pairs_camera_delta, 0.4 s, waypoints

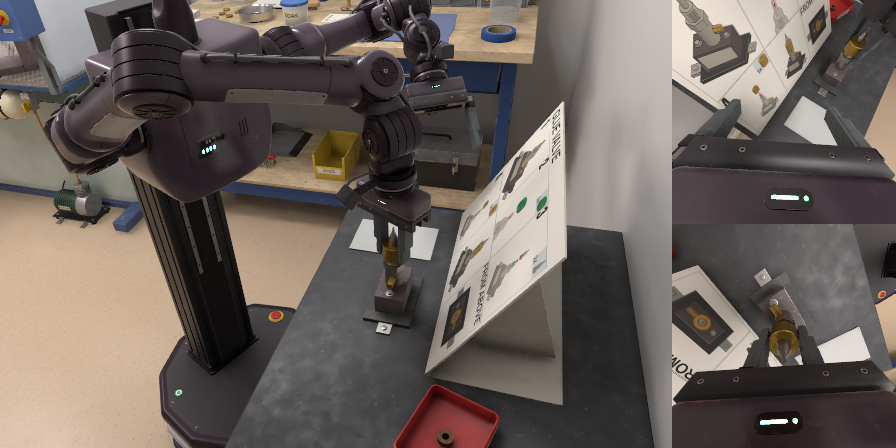R 92 42 864, 7 80 60, -70 -39 60, 35. L 201 -145 990, 18 97 -14, -98 17 -11, 110. Base. Camera 670, -7 -80 -60

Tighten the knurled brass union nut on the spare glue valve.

R: position x=-2 y=-2 z=+2 rotation rx=+4.2 ry=+41.3 rz=+30.6 grip=-10 | L: position x=+0 y=+0 z=+0 | base forward=+0 left=+0 turn_left=+0.0
